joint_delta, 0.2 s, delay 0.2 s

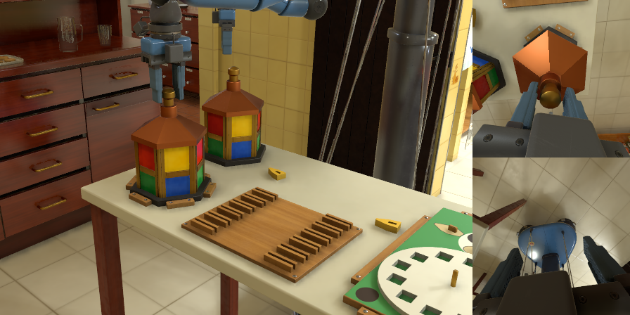R joints -17 7 107 0 -114 17, 449 -105 205, 0 0 -100, 0 -100 0, 94. L joints 29 43 52 0 -95 91, 600 508 217, 0 0 -100, 86 51 0, 41. Torso joints 830. Base. Camera 519 1627 526, -6 -92 -38, -100 6 1

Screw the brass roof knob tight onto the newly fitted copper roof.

L500498502500500496460 B500500500
